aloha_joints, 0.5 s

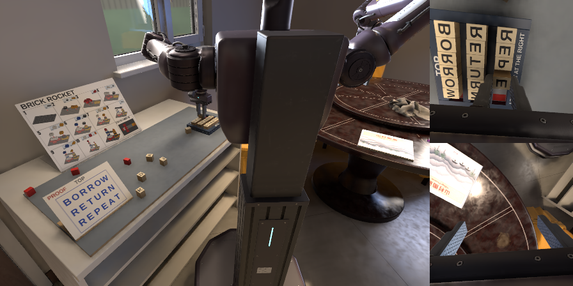R joints -4 130 -4 105 -70 36 112, 399 -467 279, 0 0 -100, 0 100 0, 110. L joints 95 30 -116 74 -69 11 100, 565 211 61, -1 0 -100, 57 82 0, 25. Torso joints 688. Base. Camera -552 161 582, 84 -2 -53, -3 -100 -1
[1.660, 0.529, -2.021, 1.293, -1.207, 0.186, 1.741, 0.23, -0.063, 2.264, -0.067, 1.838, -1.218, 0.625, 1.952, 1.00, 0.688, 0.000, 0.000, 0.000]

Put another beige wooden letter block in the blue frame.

[1.645, 0.533, -2.024, 1.293, -1.193, 0.175, 1.738, 0.00, -0.063, 2.264, -0.067, 1.838, -1.218, 0.625, 1.952, 1.00, 0.688, 0.000, 0.000, 0.000]
